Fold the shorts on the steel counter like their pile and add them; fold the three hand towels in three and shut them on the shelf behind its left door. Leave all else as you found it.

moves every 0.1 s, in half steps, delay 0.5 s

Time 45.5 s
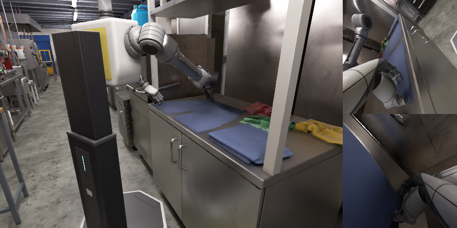C519 R577598634526595514475493596048t513519634i525583635m506583635r489584631e538538524 L470599612533590527428506569036t514475634i524420635m506426635r489425631e351547606

Lt501496500m500505500r500505500
L497506500t501496500i501500500m500505500r500505500
Lt501496500m500505500r500505500
Lt501496500m500505500r500505500
Lt501496500m500505500r500505500
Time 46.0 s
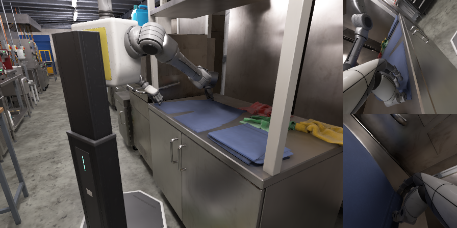C519 R577598634526595514475493596048t513519634i525583635m506583635r489584631e538538524 L470599612533590527428507569027t515470634i524420635m506434635r489433631e351547606

Lt501496500i501500500m500506500r500506500
Lt501496500m500506499r500506500
Lt501496500m500505499r500505500
L499504498t501495500i500499500
Lt501495500
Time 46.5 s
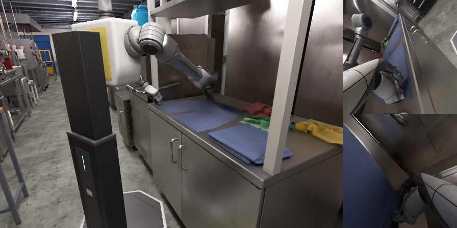C519 R577598634526595514475493596048t513519634i525583635m506583635r489584631e538538524 L470599612533590527428506569018t516464634i524419635m506442636r489441632e350547606

Lt501494499
L499506498t501492499m500503499
hold
Lt501492497i500502500m500504498r500490500
Lt503478492i500511499m499509496
